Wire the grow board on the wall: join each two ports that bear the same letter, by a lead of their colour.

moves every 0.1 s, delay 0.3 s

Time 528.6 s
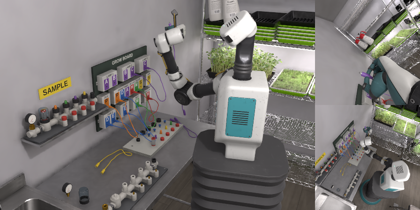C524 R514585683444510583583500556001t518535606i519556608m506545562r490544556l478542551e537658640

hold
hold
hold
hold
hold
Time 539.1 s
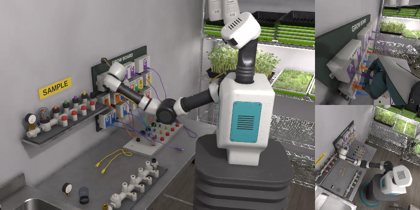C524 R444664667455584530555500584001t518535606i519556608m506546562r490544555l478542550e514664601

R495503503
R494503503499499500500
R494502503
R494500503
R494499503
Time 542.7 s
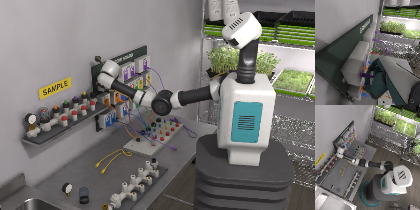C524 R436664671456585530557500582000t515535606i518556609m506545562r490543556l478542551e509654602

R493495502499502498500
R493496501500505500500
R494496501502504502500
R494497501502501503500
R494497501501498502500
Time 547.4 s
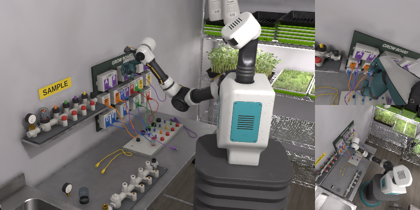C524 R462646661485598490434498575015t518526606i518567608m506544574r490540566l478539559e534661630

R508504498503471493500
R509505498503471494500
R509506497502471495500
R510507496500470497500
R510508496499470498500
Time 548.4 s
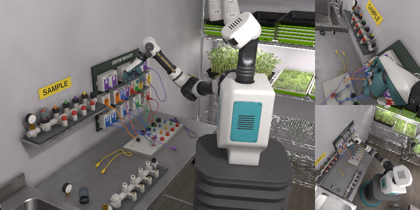C524 R471654660511599498403510479015t518526606i518567608m506544574r490540566l478539559e546652643

R526527491495471502500
R531537490494473500500
R535544488494476498500
R537548487495479496500
R537549487495482496500
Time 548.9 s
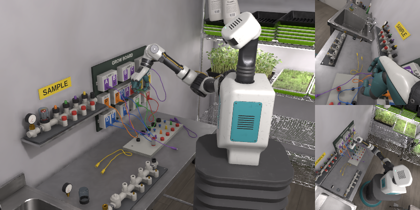C524 R482666657509599495427504432015t518526606i518567608m506544574r490540566l478539559e558650649

R536550486496485495500
R535551486496488495500
R533552489497490495500
R530553492498491495500
R526556494498492496500
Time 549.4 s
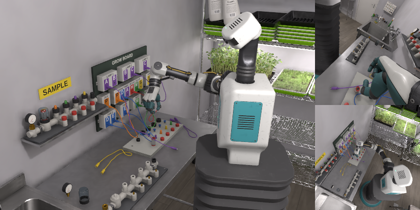C524 R501692650519598491453501412015t518526606i518567608m506544574r490540566l478539559e574649652

R521555496498494497500
R514550496499495497500
R508541494499496496500
R504528492500497497500
R503516493500498498500
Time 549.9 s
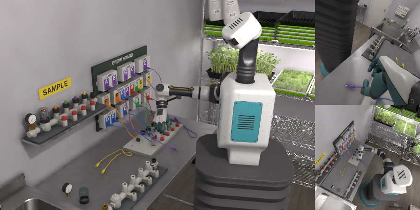C524 R515721648527596490466500406015t518526606i518567608m506544574r490540566l478539559e579661647

R502506496500498499500
hold
hold
hold
hold
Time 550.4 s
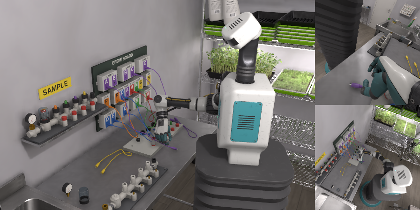C524 R517733645531594490471500404015t518526606i518567608m506544574r490540566l478539559e575672639

R500499499
R499499500
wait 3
R503501501500498500500
R507505504500496500500
R512511507500492500500
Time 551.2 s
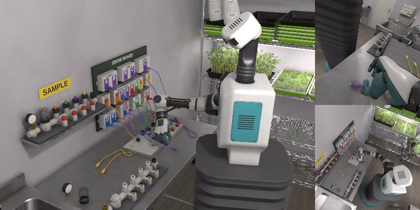C524 R517733646531594490471500404015t518526606i518567608m506544574r490540566l478539559e575672639

R514517508500490500500
R512523506501492500500
R507525503501495500500
R503520501
R500513499500499500500
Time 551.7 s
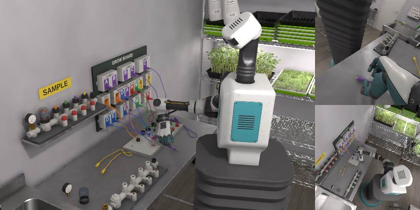C524 R522739649532594493482499402015t518526606i518567608m506544574r490540566l478539559e573675637

R500506499
hold
Rt499500501
Rt499504501i500496501
hold
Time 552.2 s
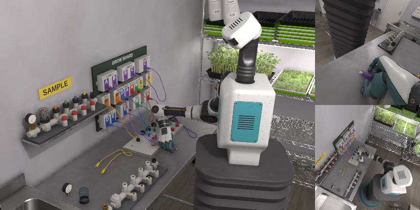C524 R523747650532594495485500401014t518526606i518567607m506544574r490540566l478539559e568679632

Rt499504500i500495500
Rt499503500i500495500
Ri500495500
Rt500502500i501495500
Rt500503500i501495500
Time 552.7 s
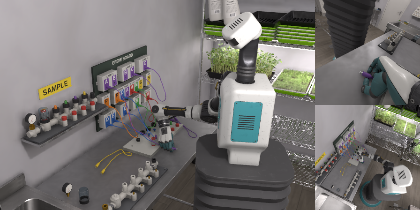C524 R523747650532595495485500401009t518530606i518563608m506544574r490540566l478539559e568679632

Rt500503501i501496501
Rt500501500i500499500
Rt500506498i501494497m500500498r500501498l501501499
Rt500510495i501491494m500500497r500500497l501501497
R501500498t501512495i502489494m500500497
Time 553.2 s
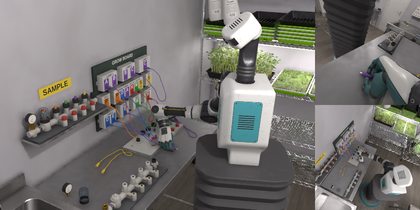C524 R523747650532595495485500401003t518532606i519557608m506544574r490540566l478539559e568679632

Rm500500497r500500497l501500497
R501496498m500500497r500500497
R501491498m500500497l500500498
R500486499t501510495i499491495m500500497r500500497l500500498
R500483499t501506497i498494497m500500497l500500498
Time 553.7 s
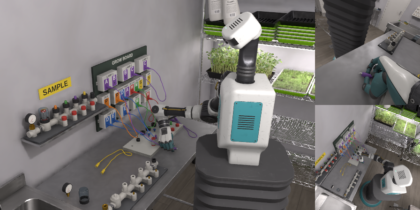C524 R523747650532595495485500401001t518534605i522556607m506544570r491540562l479540556e568679632

R500478499t501505498i498495498m500500497r499500497l500501498
R501474499m500500497r499501498l500501498
R501472499i500494497
R501474498m500501498r500501499l500501499
R500480498
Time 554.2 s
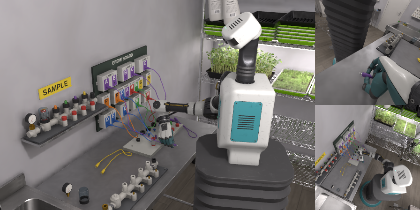C524 R523739650532595495485500401001t518534606i519557608m507544565r490540558l479540553e572676635

R500486499
R500492499r500501499
hold
hold
Rr500502499
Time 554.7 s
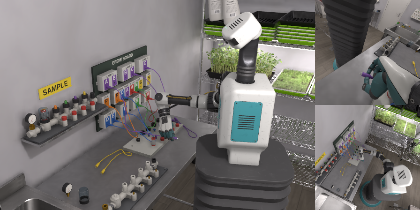C524 R523729650532595495485500401002t518534607i518557608m507545563r490541557l478542551e576670641

hold
R500496500t501509496i502491496m500500501r500501500
R498491502501501501500t501512494i502488494
R496482504501503503500
R493472506501504504500t502513493i501488493m500500499
R489461507502506505500
R485451506502508506500
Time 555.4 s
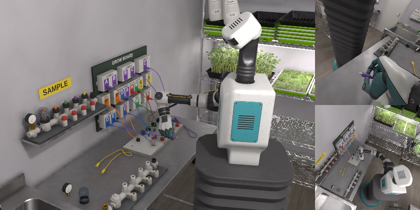C524 R523728650532595495484500401001t517534606i520556608m507545563r490543556l478542551e577668642

R480447506502509506500
R476446508502511505500t503515492i502486492
R472448510502513505500i502487492r499500499l500500499
R472449514502514505500t503514493
R471450517502516505500t503513493i503488493
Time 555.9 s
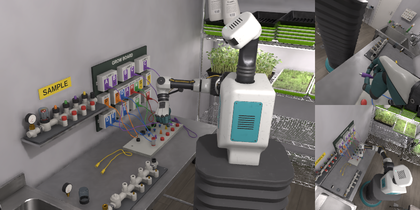C524 R516708654523597495473502404001t517534606i520555608m507545562r490543556l478542551e581650651

R472452519503518504500t503515492i503487492
R472454521503521504500t503518490i504485490
R471454523504523504500t503520488i504483488
R472459523504526503500t503522486i505481486
R475466521504528501500t503524485i505479484
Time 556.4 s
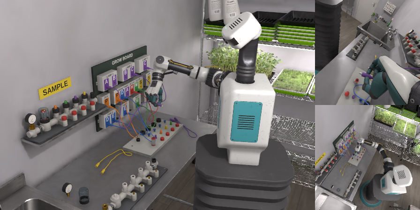C524 R500682662513599495448502414001t518534606i519555608m507545562r490543555l478542550e575642654

R480474519503530499500t503524484i505478483
R486482516503530497500
R490488513503529496500
R493491511503529497500
R494494510503530498500
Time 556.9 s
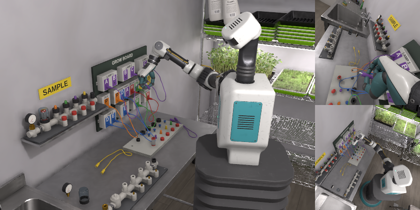C524 R487663674508600496415504448000t517535606i519555608m507545562r490543555l478542550e565643653

R495496509503530498500t503521487i504481486
R495497508502530499500t503516491i503484490m500501499r500501499l500501499
R495499506502530501500t502512494i502488493
R495499506502530503500
R495500506501530504500r500500501l501500501
